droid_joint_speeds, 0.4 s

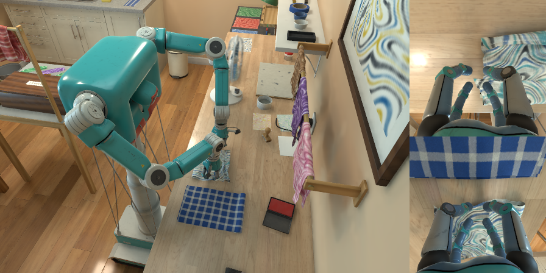R joints 40 10 -50 76 39 -94 -80, 415 -59 944, -4 1 -100, -71 70 3, 29, tips 0 -21 123, 21 0 123, 0 21 123, -21 0 123. L joints 84 28 -122 88 92 -40 -149, 412 150 943, -3 0 -100, 72 -70 -2, 30, tips 0 21 123, 21 0 123, 0 -22 123, -22 0 123. Torso joints 677. Base. Camera 582 -909 2011, -16 71 -69, 98 22 -1

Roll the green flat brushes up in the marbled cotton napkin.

[0.04, 0.11, 0.00, 0.24, -0.12, -0.01, 0.08, 0.71, 0.000, -0.009, 0.000, 0.009, 0.000, 0.000, 0.000, 0.009, 0.000, -0.012, 0.000, 0.000, 0.18, 0.11, -0.07, 0.22, -0.35, 0.08, 0.36, 0.70, 0.000, 0.009, 0.000, 0.011, 0.000, 0.000, 0.000, -0.009, 0.000, -0.009, 0.000, 0.000, 0.000, 0.000, 0.000, 0.000]
